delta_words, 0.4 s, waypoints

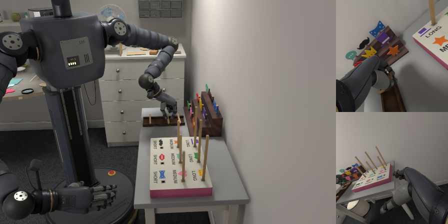R -230 593 642, 30 46 84, 95 -8 -29, 96, tips 15 -12 123, 21 106 124, 4 106 125, -13 107 122, -28 104 102. L -1 646 1194, 2 100 4, -100 2 -5, 2, tips 15 -34 124, 16 -59 125, 7 -44 74, -10 -40 66, -21 -39 60. Base. Camera 719, 0 46 89, 100 1 0

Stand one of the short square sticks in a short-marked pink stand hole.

R right 0 L left 32 down 6 away 39 tipaway 15 tipleft 1 open 1t500500500i499500500m500500500r500500500l500500500
